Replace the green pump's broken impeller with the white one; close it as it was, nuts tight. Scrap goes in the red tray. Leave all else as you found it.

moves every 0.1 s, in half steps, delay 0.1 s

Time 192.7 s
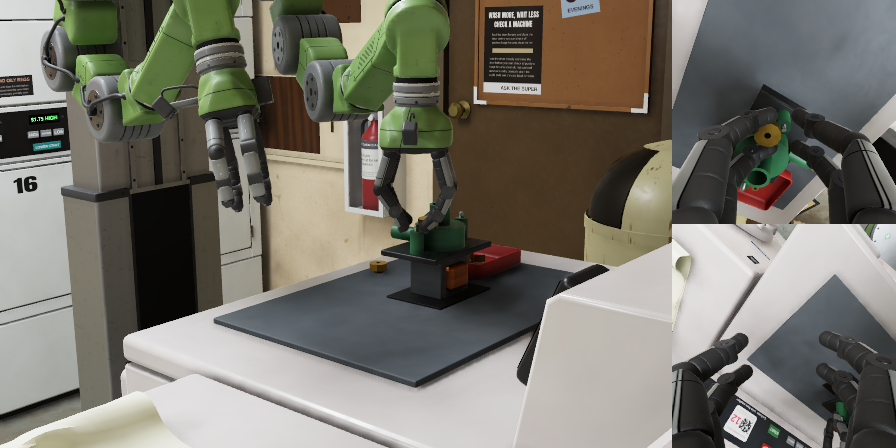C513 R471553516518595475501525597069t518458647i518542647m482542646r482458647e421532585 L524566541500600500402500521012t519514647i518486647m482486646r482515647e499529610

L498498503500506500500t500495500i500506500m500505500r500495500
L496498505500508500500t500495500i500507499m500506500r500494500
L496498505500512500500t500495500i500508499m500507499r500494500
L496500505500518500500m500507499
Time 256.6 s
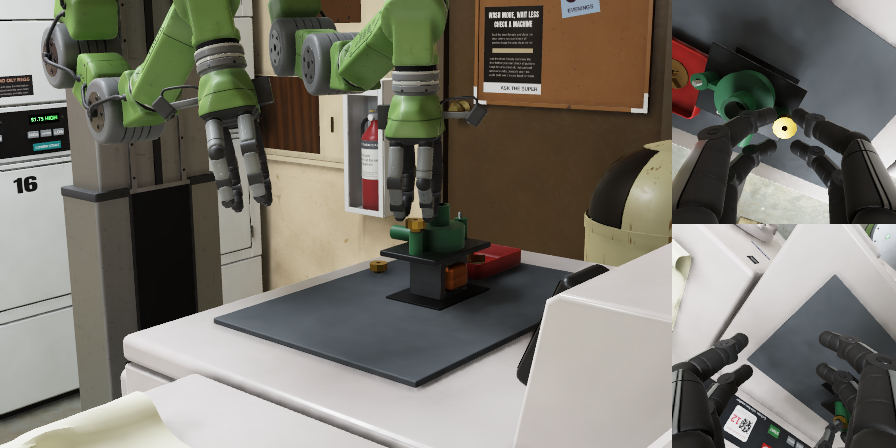C513 R471553516518595475501525597069t518458647i518542647m482542646r482458647e421532585 L524563540500600501482501402013t518514647i518485647m482485647r482515647e499519611

L500498503500382500500
L500500503500382500500
L499498502500382500500
L499498504500382500500
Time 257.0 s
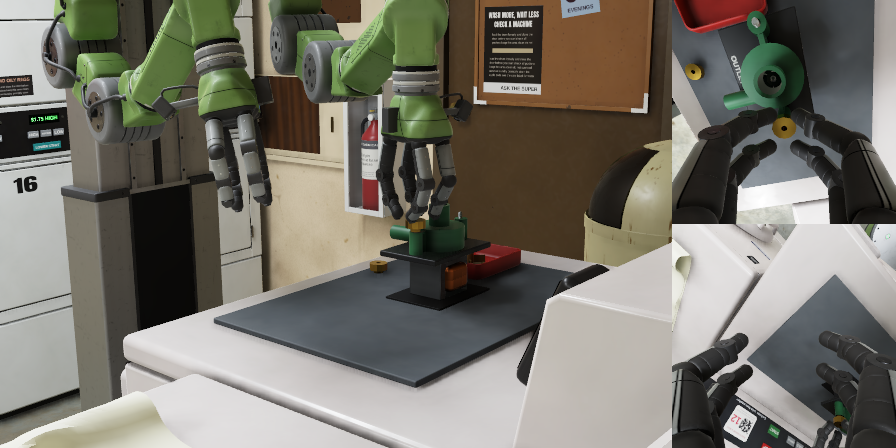C513 R471553516518595475501525597069t518458647i518542647m482542646r482458647e421532585 L524563540500600501562500422013t518514647i518485647m482485647r482515647e499522610

L499498504500382500500
L499498504500384500500
L499498504500382500500
L500498503500382500500
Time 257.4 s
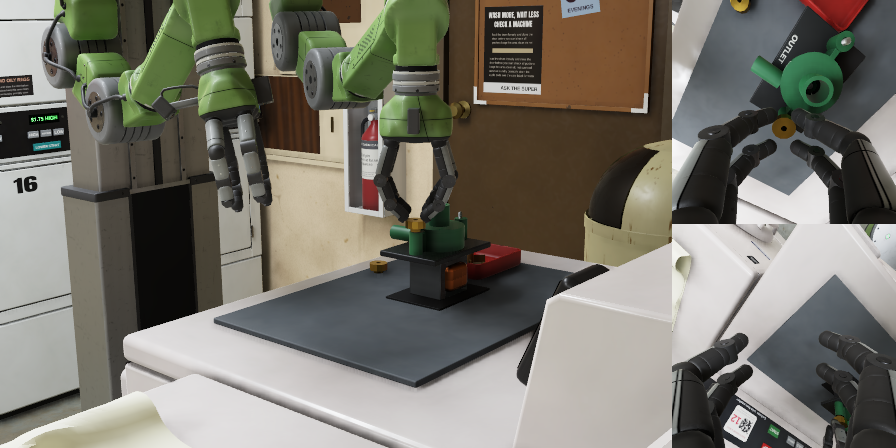C513 R471553516518595475501525597069t518458647i518542647m482542646r482458647e421532585 L524563540500600500600500494013t518514647i518485647m482485647r482515647e499524609

L500500503500382500500
L500498503500382500500e502500497
L499498504500382500500
L499496504500382500500
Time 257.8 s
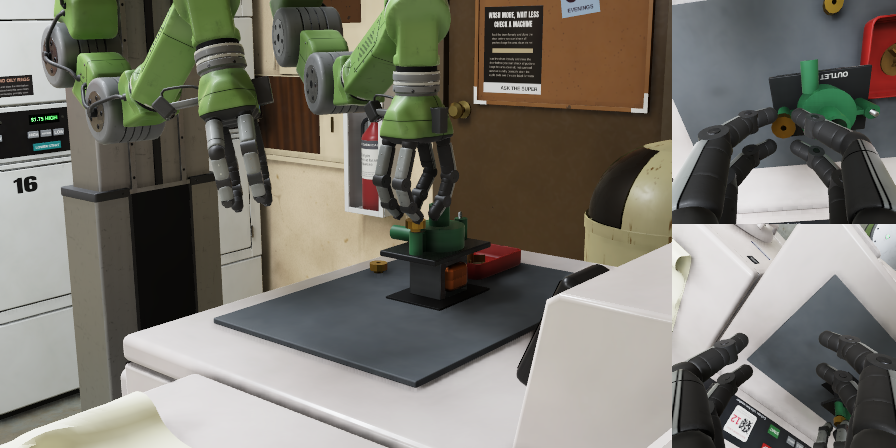C513 R471552516518595475501525597069t518458647i518542647m482542646r482458647e421532585 L524563540500600500570500571013t518514647i518485647m482485647r482515647e500526609

L499498504500382500500
L499498504500382500500
L499498504500382500500
L499498504500382500500
